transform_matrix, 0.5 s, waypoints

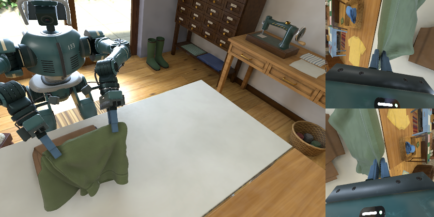R 737 -182 1069, 67 29 -69, 71 3 70, 8. L 725 8 1072, 69 -21 -69, -71 -4 -70, 8. Base. Camera 1235 -220 1639, -59 49 -64, 56 82 12
right matrix: -0.224 0.711 0.666 0.737 0.957 0.034 0.287 -0.182 0.181 0.702 -0.688 1.069; gripper: 0.008
left matrix: -0.122 -0.711 0.693 0.725 -0.976 -0.040 -0.213 0.008 0.179 -0.702 -0.689 1.072; gripper: 0.008
base: 0.000 0.000 0.000

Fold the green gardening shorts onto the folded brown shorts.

right matrix: -0.224 0.709 0.668 0.736 0.958 0.034 0.285 -0.182 0.180 0.704 -0.687 1.069; gripper: 0.006
left matrix: -0.121 -0.709 0.694 0.724 -0.977 -0.040 -0.211 0.009 0.178 -0.704 -0.688 1.072; gripper: 0.007
